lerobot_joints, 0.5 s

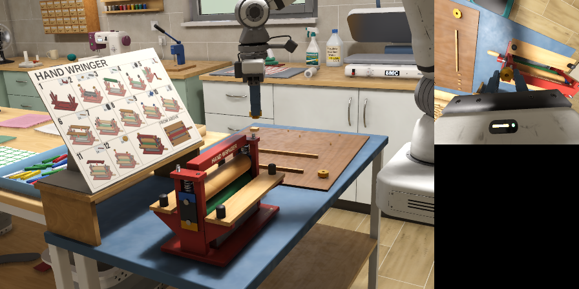R joints -41 14 105 0 61 -166, 420 311 263, 0 0 -100, -46 89 0, 31. Torso joints 544. Base. Camera -148 1259 528, 56 -77 -30, -82 -57 -6
{"j1.pos": -40.9, "j2.pos": 14.0, "j3.pos": 105.1, "j4.pos": -0.2, "j5.pos": 61.0, "j6.pos": -166.1, "grip.pos": 28, "t1.pos": 544.1, "forward.pos": 0.0, "left.pos": 0.0, "turn_left.pos": 0.0}

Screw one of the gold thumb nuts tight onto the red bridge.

{"j1.pos": -41.9, "j2.pos": 16.5, "j3.pos": 105.6, "j4.pos": 0.3, "j5.pos": 57.6, "j6.pos": -165.3, "grip.pos": 22, "t1.pos": 544.1, "forward.pos": 0.0, "left.pos": 0.0, "turn_left.pos": 0.0}
